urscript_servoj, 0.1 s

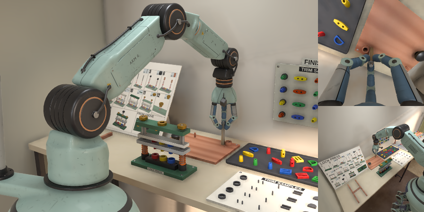R joints 21 50 66 3 58 -93, 581 -232 86, 0 0 -100, 34 94 0, 8, tips 0 -12 146, 11 6 146, -11 6 146. Torso joints 288. Base. Camera -826 -505 610, 89 33 -30, 34 -94 -3
servoj([0.3721, 0.8703, 1.1487, 0.0538, 1.0053, -1.6216])
rq_move(240)
set_thumb([0.000, -0.012, 0.146])
set_index([0.011, 0.006, 0.146])
set_middle([-0.011, 0.006, 0.146])
set_torso([0.288])
set_base([0.000, 0.000, 0.0000])

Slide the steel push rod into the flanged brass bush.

rq_move(255)
set_thumb([0.000, 0.001, 0.140])
set_index([-0.004, -0.002, 0.136])
set_middle([0.005, -0.003, 0.137])
